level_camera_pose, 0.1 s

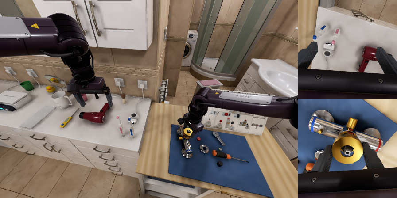R 243 598 370, 0 100 0, -41 0 91, 55. L -227 333 344, 0 100 0, -100 0 0, 110. Base. Camera 734, 0 66 75, 100 0 0
R561649342500600500459500591055 L443583336500600500400500500110 B500500500

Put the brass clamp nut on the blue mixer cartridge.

R561651343500600500459500591045
